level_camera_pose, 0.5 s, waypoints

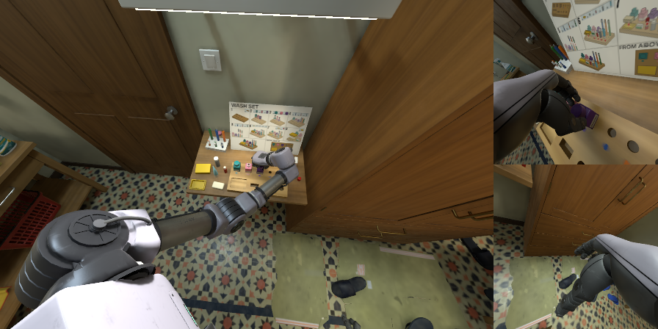R 310 772 -223, 0 100 0, 71 0 70, 96, tips 15 -12 123, 26 105 124, 5 106 125, -16 106 122, -40 102 103. L 79 755 437, 0 100 0, 76 0 -65, 33, tips 15 -23 124, 23 -71 125, 5 -71 125, -11 -40 65, -27 -38 59. Base. Head 45 60. Camera 856, 0 86 50, 100 0 0
R578693194500600500571500570096t500500500i500500500m500500500r500500500l500500500 L520689359500600500576500435033t500500500i500500500m500500500r500500500l500500500 B500500500 E500500

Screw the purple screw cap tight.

R577693194500600500571500570096 L519689359499600500582501442033t500499500m500501500
